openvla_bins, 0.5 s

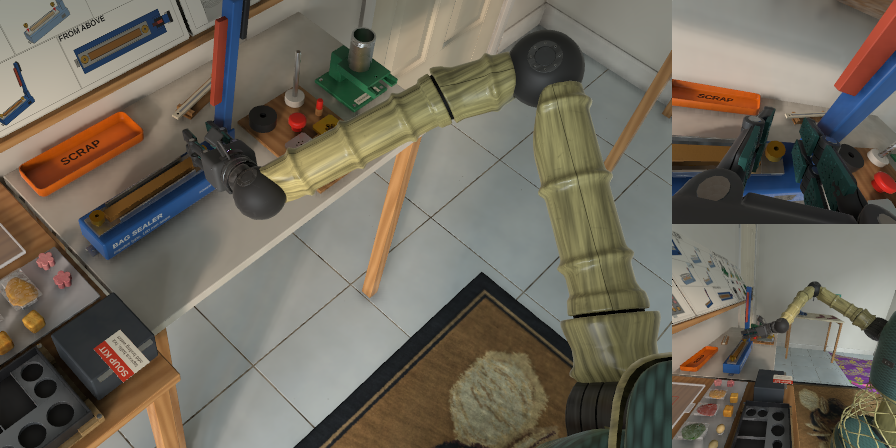R -245 -153 1379, -53 -45 72, 84 -38 38, 34. Base. Camera 1172, 10 -58 -81

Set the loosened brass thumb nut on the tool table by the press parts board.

120 130 144 126 138 142 71 128 128 128
